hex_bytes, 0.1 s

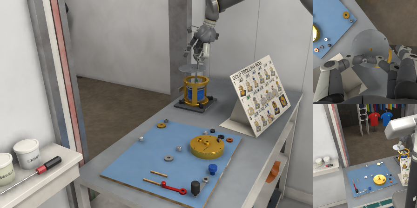R 186 437 1464, -29 96 -1, -22 -6 97, 6, tips 0 -17 157, 30 94 176, 0 12 160, -30 95 177. Base. Camera 1522, -2 41 91, 100 4 0

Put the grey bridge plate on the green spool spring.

7778DC7A781C810790FFF800800800800800800800800800800800800800800800
